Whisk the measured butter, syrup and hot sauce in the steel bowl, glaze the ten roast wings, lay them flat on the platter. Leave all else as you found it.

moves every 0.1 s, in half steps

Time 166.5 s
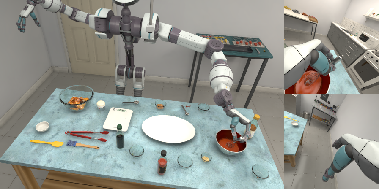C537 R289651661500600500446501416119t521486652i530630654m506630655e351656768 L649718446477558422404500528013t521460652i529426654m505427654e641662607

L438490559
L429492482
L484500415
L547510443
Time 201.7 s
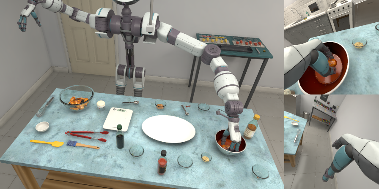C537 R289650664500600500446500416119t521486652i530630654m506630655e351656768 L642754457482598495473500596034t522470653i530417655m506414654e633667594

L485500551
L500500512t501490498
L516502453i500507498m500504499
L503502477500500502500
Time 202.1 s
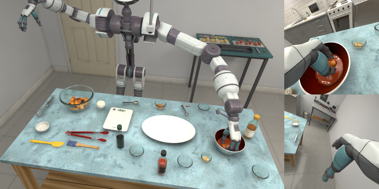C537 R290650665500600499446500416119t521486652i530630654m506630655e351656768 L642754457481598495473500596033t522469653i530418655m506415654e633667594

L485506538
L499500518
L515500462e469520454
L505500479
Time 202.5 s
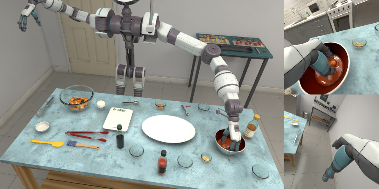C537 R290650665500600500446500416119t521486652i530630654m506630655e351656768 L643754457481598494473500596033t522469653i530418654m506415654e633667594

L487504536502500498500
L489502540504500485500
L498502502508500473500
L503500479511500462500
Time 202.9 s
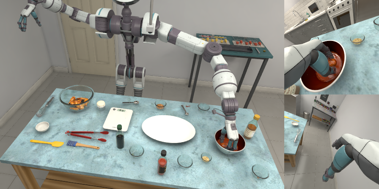C537 R290650665500600500446500416119t521486652i530630654m506630655e351656768 L642754461494600498473500596033t522469653i530418654m506415654e635664596

L504502485514500456500
L505504495514500454500
L508504499512500458500
L508502501508500471500
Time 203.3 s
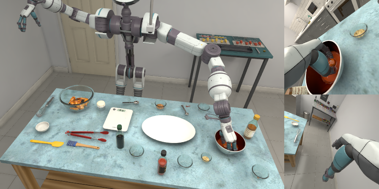C537 R289651664500600500446500416119t521486652i530630654m506630655e351656768 L644754460522597507472500596032t522469653i530418654m506415654e632665592

L505498503
L503492504
L502480500
L504468499496500515500
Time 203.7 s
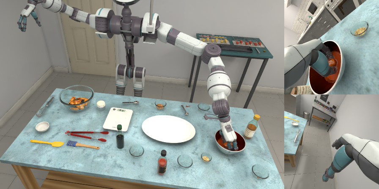C537 R290650664500600500446500416119t521486652i530630654m506630655e351656768 L645752460525597507472500596032t522469653i530418654m506415654e632664591

L504456501491500534500
L502438502486500546500
L496426501485500549500
L494426497486500544500
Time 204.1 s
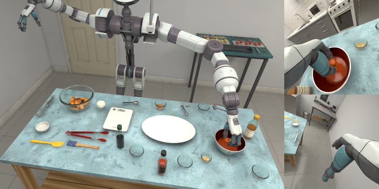C537 R290650664500600500446500416119t521486652i530630654m506630655e351656768 L643740460495600498473500596032t522469653i530418654m506415654e636660597

L494438497491500538500
L493462495495500523500
hold
hold
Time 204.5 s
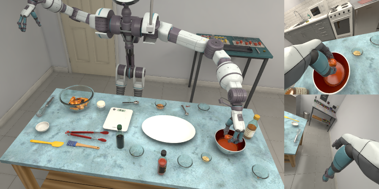C537 R289650664500600500446500416119t521486652i530630654m506630655e351656768 L642733460482598495473500596032t522469653i530418654m506415654e638658600

hold
hold
hold
hold
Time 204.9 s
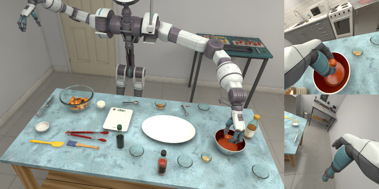C537 R290650664500600500446500416119t521486652i530630654m506630655e351656768 L642733460482598495473500596032t522469653i530418654m506415654e638658600

L498500502
hold
hold
hold
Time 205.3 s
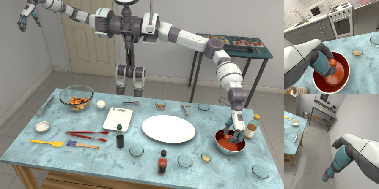C537 R290650664500600500446500416119t521486652i530630654m506630655e351656768 L642733460482598495473500596032t522469653i530418654m506415654e638658600

L469494508498488502500
L436486517498474502500
L407478525500464502500
L399474528500460500500
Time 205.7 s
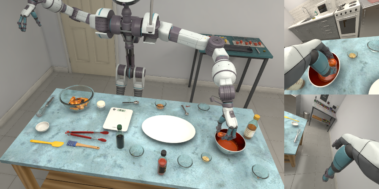C537 R290650664500600500446500416119t521486652i530630654m506630655e351656768 L629730463482598491456500590032t522469653i530418654m506415654e640656604

L391474527500456500500e503486506
L387476528500454502500
L385478528498454502500
L383492531500454500500
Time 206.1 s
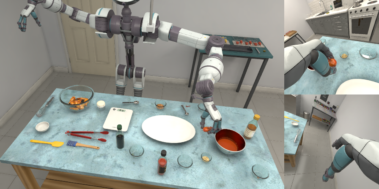C537 R289650664500600500446500416119t521486652i530630654m506630655e351656768 L607725469485598484430501571032t522469653i530418654m506415654e640654604

L383506529500454500500
L383520529500452502500
L385536528500452502500e454540428
L387544528500454500500e444544421
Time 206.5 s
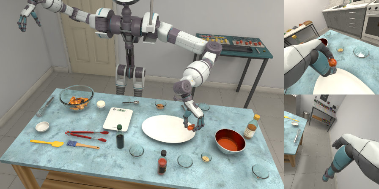C537 R289650664500600500446500416119t521486652i530630654m506630655e351656768 L584730474490597478410501545032t522469653i530418654m506415654e634661593

L389548528502454500500
L391550527502454500500
L406558523502460500500
L430568518502472500500
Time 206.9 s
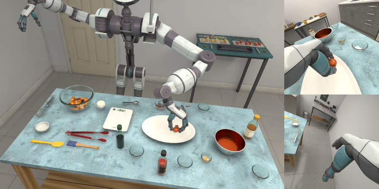C537 R289650664500600500446500416119t521486652i530630654m506630655e351656768 L564740479496597475401501517032t522469653i530418654m506415654e621672578

L461570512502484500500e459538469
L485566506e476526485
L498554502502498500500e487518494
L502544502e492514499
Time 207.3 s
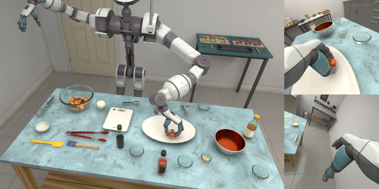C537 R290650664500600500446500416119t521486652i530630654m506630655e351656768 L561752480498597476401501512032t522469653i530418654m506415654e615678575

L500526500
hold
hold
L498504502
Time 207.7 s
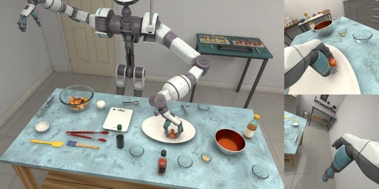C537 R289651664500600500446500416119t521486652i530630654m506630655e351656768 L561754480498597476401501512031t522469653i530418654m506416653e615679574

hold
hold
Lt500494499i500504499m500501500
Lt500499500i500501500m500500501
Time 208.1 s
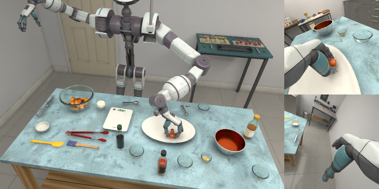C537 R289650664500600500446500416119t521486652i530630654m506630655e351656768 L561754480498597476401501512031t522469653i530418654m506417653e615679574

Lt500501500i500499500m500499500
hold
Lt500501500i500499500m500498500
Li500498500m500497501
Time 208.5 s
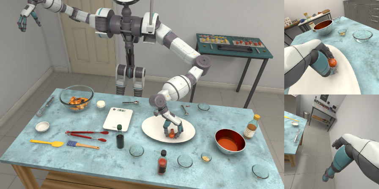C537 R289650664500600500446500416119t521486652i530630654m506630655e351656768 L561754480498597476401501512035t521472653i530417654m506416652e615679574

Lt500503500i500496500m500494501
Lt500504499m500493501
Lt500502500m500493502
Lm500494502
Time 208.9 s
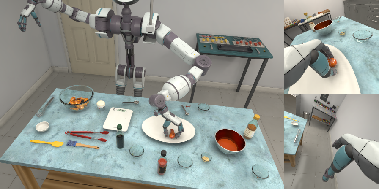C537 R289650664500600500446500416119t521486652i530630654m506630655e351656768 L561754480498597476401501512041t521474653i530413654m506412653e614679574

hold
Lm500495502
L500492500
L501466504
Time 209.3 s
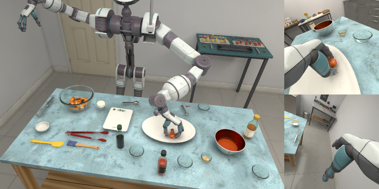C537 R289651664500600500446500416119t521486652i530630654m506630655e351656768 L561753480498597476401501512043t521474653i530413654m506408655e615679574

L493440509500504500500m500498500
L478428515500514500500i500498500m500502499
L451436527504526499500
L418452536506542499500i500498500e505478495
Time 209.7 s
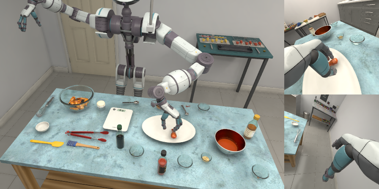C537 R290650664500600500446500416119t521486652i530630654m506630655e351656768 L554740484495597477403501524043t521474653i530411654m506409654e617675576

L393464541508554499500m499501500e499482490
L381472545510562499500i499499500e492490487
L379470545510564499500e488494486
L377474545510564499500e483494480
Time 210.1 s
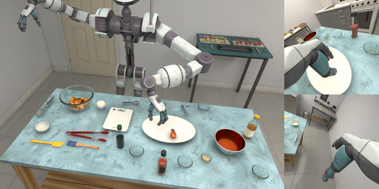C537 R289650664500600500446500416119t521486652i530630654m506630655e351656768 L531734494490599487422500562044t521474653i530410654m505410654e616672573

L377472545508564499500e479494477
L377472545508564501500e474494475
L375474546510564501500e470496470
L375476546510564499500e463498465
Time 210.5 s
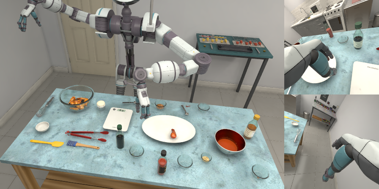C537 R290650664500600500446500416119t521486652i530630654m506630655e351656768 L506728503488599498456497590044t521474653i529410654m505410654e611671568

L373480546508566497500e454500460
L373484546508566497500e448500459
L371488546508564497500e441502456
L371492546505564495500e433502453
